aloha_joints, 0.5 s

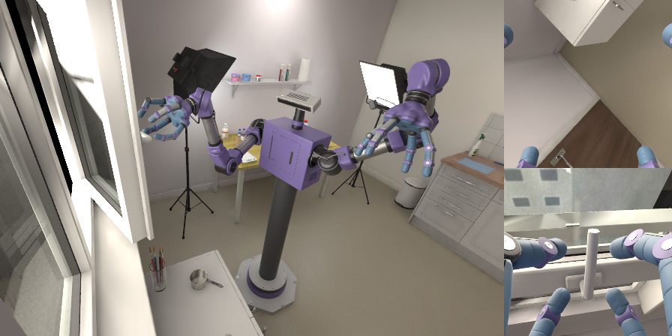R joints 68 -16 95 29 -100 -109, 793 -97 729, 96 23 -19, -29 66 -69, 70, tips 0 -45 179, 45 0 179, 0 45 179, -45 0 179. L joints 38 134 92 -95 127 -154, 325 563 759, 43 8 -90, -26 -94 -21, 195, tips 0 110 179, 110 0 179, 0 -110 179, -110 0 179. Camera 1110 734 1065, -63 -60 -50, -73 68 11
[0.663, 2.341, 1.598, -1.666, 2.215, -2.685, 1.00, 0.000, 0.110, 0.179, 0.110, 0.000, 0.179, 0.000, -0.110, 0.179, -0.110, 0.000, 0.179, 1.179, -0.274, 1.651, 0.499, -1.754, -1.903, 0.36, 0.000, -0.045, 0.179, 0.045, 0.000, 0.179, 0.000, 0.045, 0.179, -0.045, 0.000, 0.179]

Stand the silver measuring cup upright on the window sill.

[0.663, 2.341, 1.598, -1.666, 2.215, -2.685, 1.00, 0.000, 0.110, 0.179, 0.110, 0.000, 0.179, 0.000, -0.110, 0.179, -0.110, 0.000, 0.179, 1.159, -0.288, 1.806, 0.581, -1.947, -1.811, 0.36, 0.000, -0.045, 0.179, 0.045, 0.000, 0.178, 0.000, 0.044, 0.179, -0.046, 0.000, 0.179]
